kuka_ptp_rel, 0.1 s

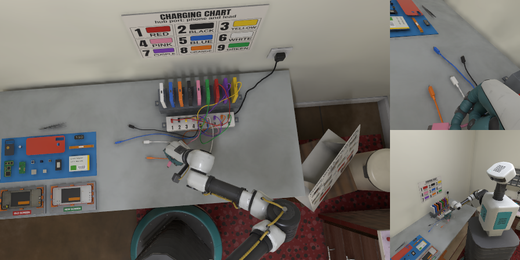R joints -34 63 116 50 -31 33, 341 -362 884, -3 32 -95, 100 -1 -3, 0, tips 18 41 106, 19 50 107, 7 45 63, -10 43 56, -22 42 51. Torso joints 430. Base. Camera 206 -383 2091, 13 -11 -99, -69 -72 -1

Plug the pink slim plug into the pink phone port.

PTP_REL {A1 2.16, A2 -1.30, A3 1.40, A4 -5.13, A5 -5.76, A6 3.18}
SET_thumb({thumb_x 0.0, thumb_y 2.1, thumb_z -1.4})
SET_index({index_x 0.0, index_y -2.1, index_z -1.5})
